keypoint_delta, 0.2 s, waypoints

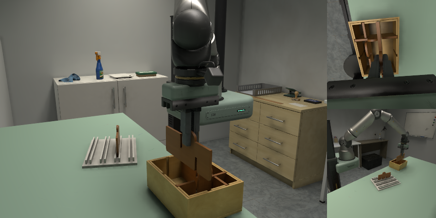R 54 206 554, 0 100 0, -89 0 -45, 5. Camera 361, 0 24 97, 100 1 0

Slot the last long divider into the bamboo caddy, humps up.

R500511500495500499505500504
